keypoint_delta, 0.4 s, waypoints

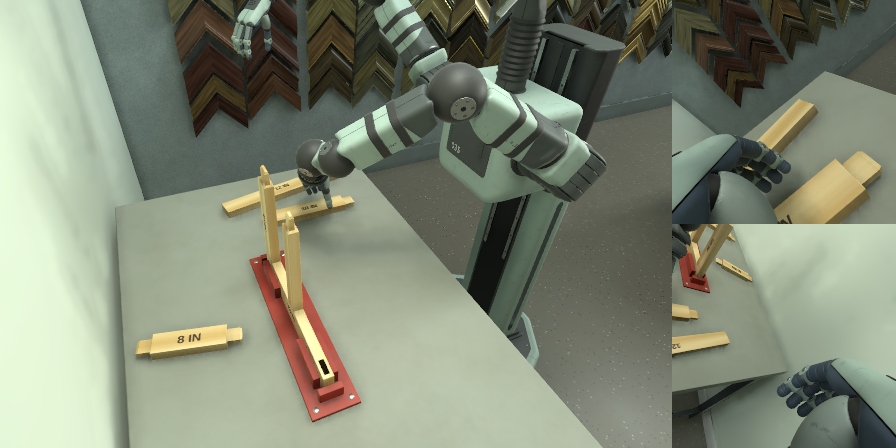R -188 352 1106, 1 100 -1, -59 0 -81, 57, tips 13 4 104, 18 74 105, 3 74 105, -11 75 102. L -22 594 835, 24 97 10, 39 0 -92, 57, tips 12 -4 104, 17 -74 105, 4 -74 105, -10 -74 102. Base. Camera 637, 1 63 78, 100 -1 0

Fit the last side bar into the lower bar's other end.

R500500500503500503497500496t500500500m500500500r500500500 L501509502498501501501500501t500500500i500500500m500500500r500500500 B500500500
